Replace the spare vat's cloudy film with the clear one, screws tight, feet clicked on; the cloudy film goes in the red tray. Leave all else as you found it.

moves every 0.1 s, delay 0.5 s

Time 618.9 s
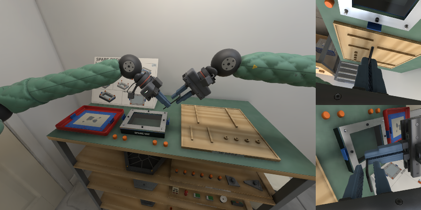C531 R517560357429570512431428511020e673532305 L512567355570571489516500599003e355554329

hold
hold
L499499498500500499517
hold
hold
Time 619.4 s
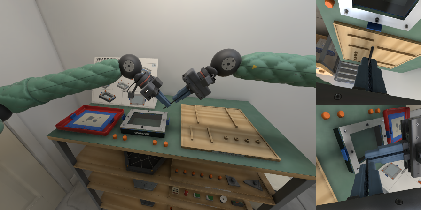C531 R517561357429570511431428511003e672532305 L512567355570571489516500599003e355554329

L499499499500500500500
L497496499
L492491500
L481488502500500499540
L468490504500500497500e478511482
R496499499503497495500 L457497506499500495500e469517473
R491502500507491486500 L451508506499500495500
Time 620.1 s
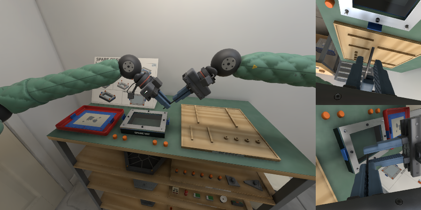C531 R517561357429570511431428511003e672532305 L512567355570571489516500599020e355554329

R487503502508486479500 L450516506499500495500
R486504503508484477500 L450518507499500495500
R486504502507482477500e458467535 L452518507499501495500e474524465
R488503501506481477500e455467534 L456518506499501495500e477520467
R488502501505480477500e451469534 L463519505500500496500
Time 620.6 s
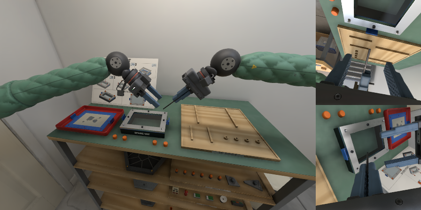C531 R516561357433573511427432506003e669528309 L496564358573567488516500599060e340561317

R488504501503479477500e450472533 L474523503500500497500
R490506501501480478500e451477530 L485523502500500498500
R492507501500481479500e452482528 L494519501500500499500
R495506500499485484500e463489521 L500513499
R499502500499493493500e482497511
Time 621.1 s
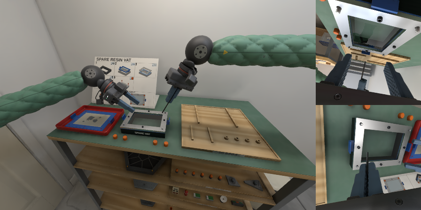C531 R509564358466594505409469471003e648510327 L471575362579560487516500599060e326573297

R502499499
hold
hold
hold
L500499500
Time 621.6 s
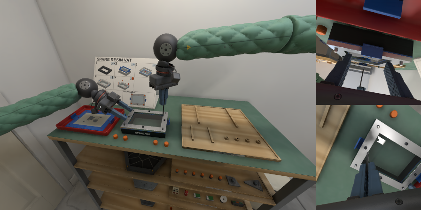C531 R505567359500600500419500442003e629500337 L465585363581557487516500599060e325578293

R502500500 L501499500
L502499500
hold
hold
R501498499
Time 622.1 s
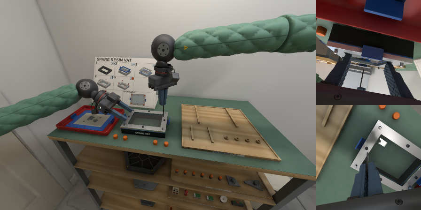C531 R505567359500600500419500441003e628501337 L465585363581557487516500599060e324578293

hold
L501501499
L501503499
L501504499
L501504499
L501505500
L501506500
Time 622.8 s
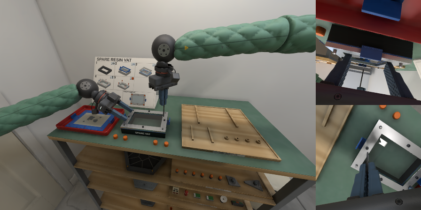C531 R505567359500600500419500442003e629501337 L466585363581557487516500599060e325578293

L502506499500500501500
L502506499
hold
hold
R503503497
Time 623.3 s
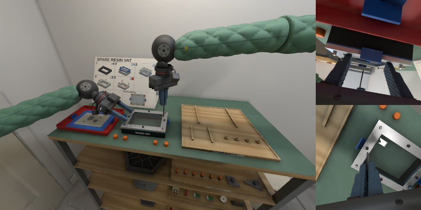C531 R505568360500600500419500442003e629501338 L465586364581557487516500599060e324579293

R504507494
R503507495 L502507499
R502505498
hold
R500501499
R500500500
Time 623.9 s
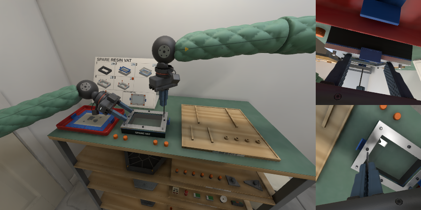C531 R506569359500600500419500442003e630502338 L465586364582556487516500599060e324579293

L502506498
R500499500500500500500
R499499499
hold
R500499498
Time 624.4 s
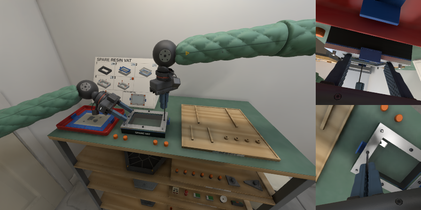C531 R506571359500600500419500442003e629503339 L465586364582556487516500599060e324579293

R502499497
R503499498
R503500499
R502500500
R501500501
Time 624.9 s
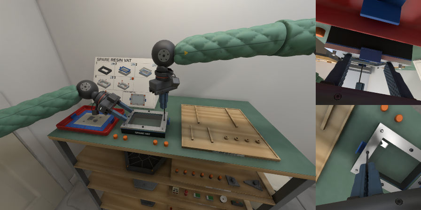C531 R506571358501600500419501441003e629503339 L465586364582556487516500599060e324579293

R500500501
hold
R500500500501502500500
R501501499501511500500e498495499
R502502500501522500500
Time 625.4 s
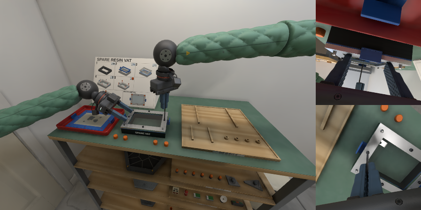C531 R506571359500600500419500442003e630503338 L465586364582556487516500599060e324579293

R502502500501527500500
R503500500500528500500e498493497
R503500500500527500500
R503500499500528500500
R503500499500528500500e497492496
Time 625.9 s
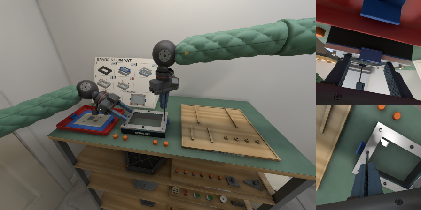C531 R506572359501600500410500456003e629501338 L465586364582556487516500599060e324579293

R503500499500528500500 L502507499
R502500499500528500500
R502500499500529500500e497491497
R502500499500529500500
R502500499500527500500e497491496
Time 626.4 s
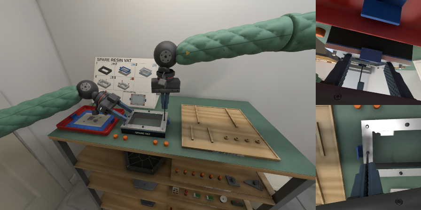C531 R507572359500600500400500507003e629496334 L465586364582556487516500599060e324579293

R502500499500517500500
hold
hold
R501500499500507500500
R501500499501514500500
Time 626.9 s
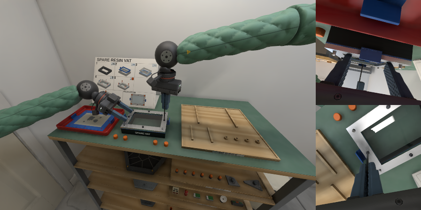C531 R508572359500600500416500554003e628491331 L465586364582556487516500599060e324579293

R501500499501517501500
R502500499500516501500e497495498
R502500499500513500500
R501500499500510500500
R501500499500506500500
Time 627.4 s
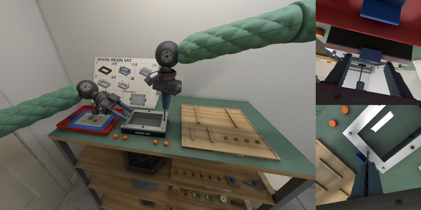C531 R508572358500600500425500566003e628489330 L465586364582556487516500599060e324579293

hold
hold
R501500500501495501500
R500499500501491501500
R500495500500493500500
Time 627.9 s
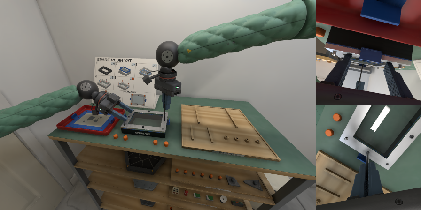C531 R509572358500600500439500580003e627486329 L465586364582556487516500599060e324579293

R498489500500494500500
R486484502500485500500e487499509
R472482504500472501500e475501518
R458489506500461500500e462506529 L501506499
R449495509500454500500e453511536
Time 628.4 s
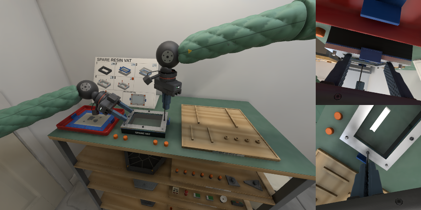C531 R509572358500600500434500575003e628488329 L465586364582556487516500599060e324579293

R445497509500452500500e449515537 L501507499
R445497508500452501500e449518535
R449498508500455501500e452519530
R456500507500460501500e457519526
R467504505501468500500e466518521
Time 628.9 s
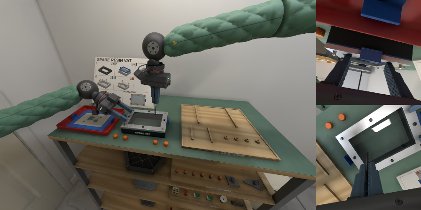C531 R492566362501600500404501528003e613488339 L465586364582556487516500599060e325579293

R478507503501476501500e476516515 L502506499
R490505501500487501500
hold
hold
R501499499 L502506498
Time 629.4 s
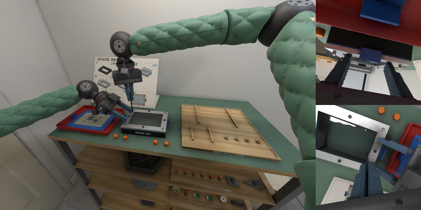C531 R466566366501600500413501451003e590496353 L466586364582556487516500599060e325579293

R501500499
R502504497
R504508495 L502507499
R503507496
R502504498
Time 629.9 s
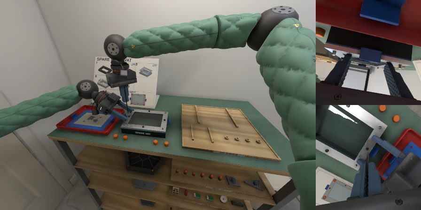C531 R463567366500600500419500441003e587498355 L466586363582556487516500599060e325579293

R501503499
hold
R501500500
hold
R500500500
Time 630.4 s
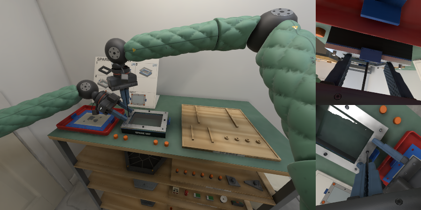C531 R463571365500600500419500441003e588500355 L466586364582556487516500599060e325579293

hold
R500500498
hold
R502500497
R503500498
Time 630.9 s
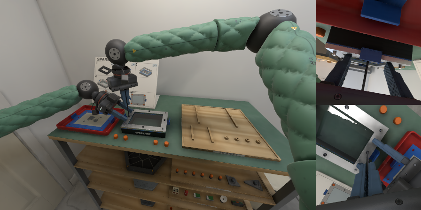C531 R463571365500600499419500441003e588500356 L466586364582556487516500599060e325579293

R503500500
R503500501
R502500502
R500500501
hold
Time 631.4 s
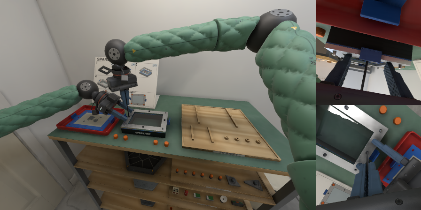C531 R464571365500600500419500441003e588500356 L466586364582556487516500599060e325579293

R500501499501502500500
R501501499500511500500e496497500
R502502500500522500500
R503502500501527500500
R503502500501528500500e497491495
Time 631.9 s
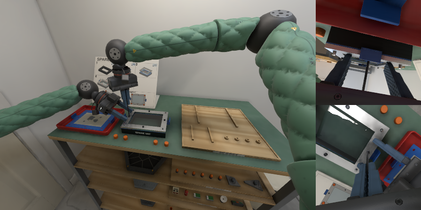C531 R464571365501600500419500441003e588500356 L466586364582556487516500599060e325579293

R503502499500528500500
R503502499500529500500
R503502499500529500500e496491496
R502502499500528500500
R502502499500529500500
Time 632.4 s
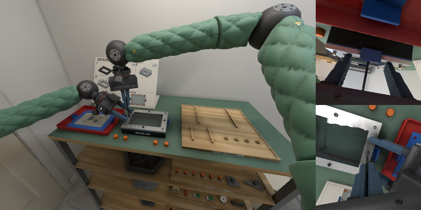C531 R464571366500600500403500474003e588495353 L465586364582556487516500599060e325579293

R503502499500529500500e495490494
R503502498500529500500
R502502498501527500500
R502502499500517500500
R501502499
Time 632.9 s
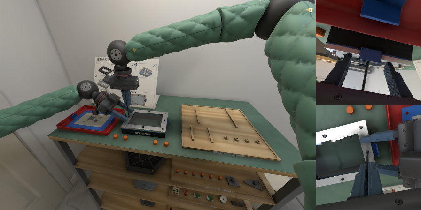C531 R465571366500600500404500526003e587489350 L465586364582556487516500599060e325579293

hold
hold
R501502499500510501500e496497499
R502502498500519501500
R502502498501522500500
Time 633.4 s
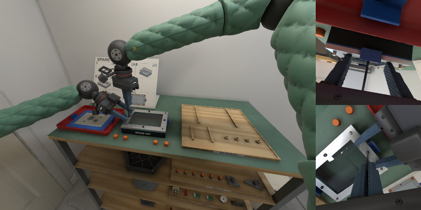C531 R466571365500600500418500557003e586484346 L465586364582556487516500599060e325579293

R502502498500522500500
R502502498500523500500
R501502498500522500500e491491495
R501502499500519500500
R501502499500514500500
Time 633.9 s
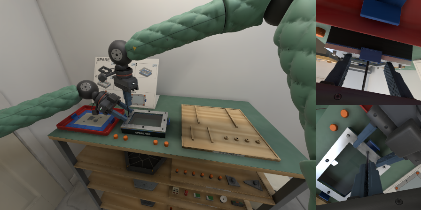C531 R466571365500600500432500573003e585480344 L465586364582556487516500599060e325579293

hold
R501502499501504500500
hold
hold
R501502500500496501500
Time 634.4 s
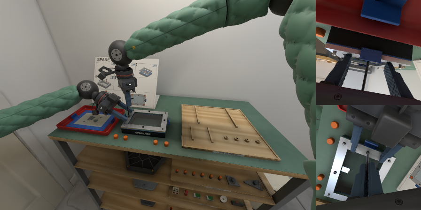C531 R466571365500600500459500591003e583476341 L465586364582556487516500599060e325579294

R501501500500491501500
R501497500500493500500
R501492499500495500500
R503487496500488500500e503503502
R507487493500477500500e508508504 L502506498
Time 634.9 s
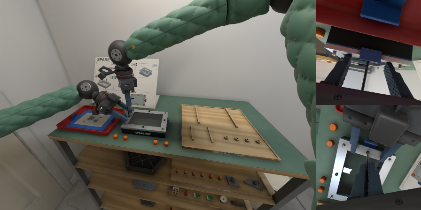C531 R466571365500600500459500591003e584476341 L466586364582556487516500599060e325579293

R511491489500467500500e514515509
R514493486500460500500e518520511
R515495484500458500500e518522511
R516496483500458500500e518522510 L502507499
R516497484500458500500e517522510
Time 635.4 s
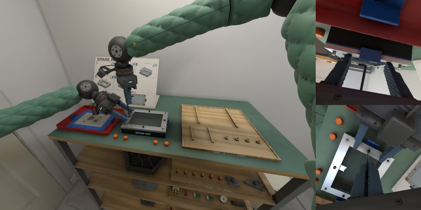C531 R467567363500600500438500579003e587477341 L466586364582556487516500599060e325579293

R515498484500458500500e516522510
R515500484499458499500e514523510
R515502485499459499500e513523509
R512505488499465500500e510521509
R508506491500472500500
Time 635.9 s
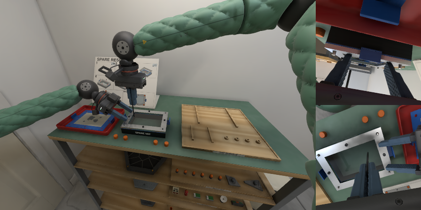C531 R475565355500600501401499511003e599487344 L466586364582556487516500599060e325579293

R505504495500484500500
hold
hold
hold
R503504497500500500500
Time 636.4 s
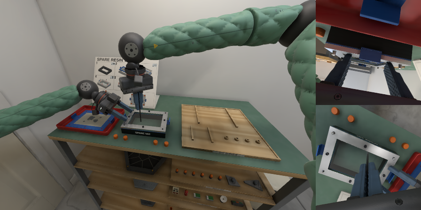C531 R481567348500600500417500445003e606497348 L465586364582556487516500599060e325579293

R504508495
R503507496
R501505498
hold
R501501500
R501500500500500500500
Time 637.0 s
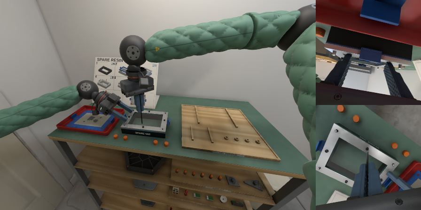C531 R482569347500600500419500441003e607499349 L465586364582556487516500599060e325579293

hold
hold
R500500499
hold
R501500498
R502500498
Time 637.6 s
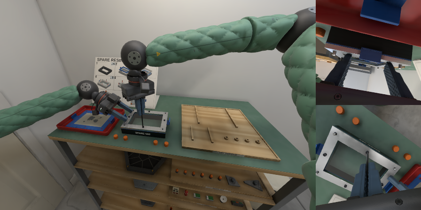C531 R482571347501600499419500441003e607499349 L465586364582556487516500599060e325579293

R503500498
R503501500
R503501501
R502500502
R500500501
hold
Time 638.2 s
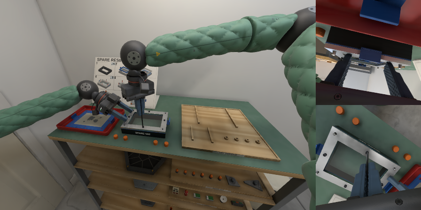C531 R482571346500600500419500441003e607499349 L465586364582556487516500599060e325579293

R499501499501502500500
R501501499500512500500e498496498
R502502500500522501500
R503500500500527501500 L502507498
R503500500500528500500e498490495
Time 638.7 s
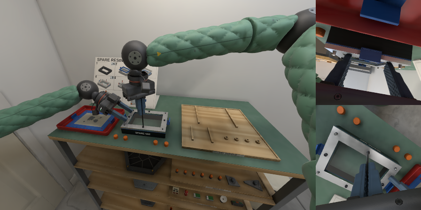C531 R483571347501600499419500441003e607500349 L465586364582556487516500599060e325579293

R503500499500528500500
R502500499500528500500
R503500499500528500500e497490494
R503500499500528500500
R502500499500529500500
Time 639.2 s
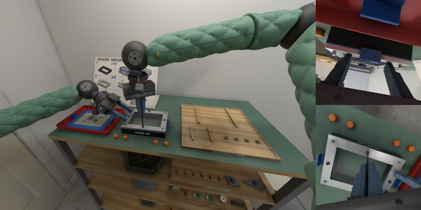C531 R483572347500600499405500470003e607494346 L465586364582556487516500599060e325579293

R502500499500528500500e497489494
R502500499500529500500
R502500498500527501500
R502500499500517501500
hold
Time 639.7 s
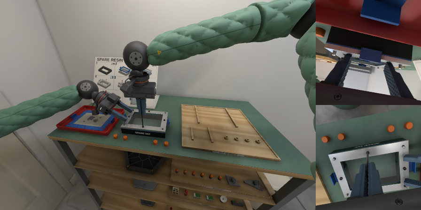C531 R484572347500600500402500521003e606488342 L465586364582556487516500599060e325579293

hold
R501500499500507500500e496497499
R501501499500514500500
R501501498500516500500
R501501499500516500500
